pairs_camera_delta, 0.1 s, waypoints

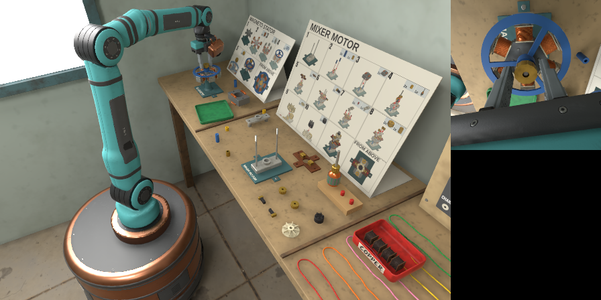R -92 -406 1575, 7 78 62, 82 -39 41, 38. Camera 802, -7 -78 -63

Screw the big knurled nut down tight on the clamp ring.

position x=+0 y=+1 z=+0 rotation rx=-3.0 ry=-35.5 rz=-28.3
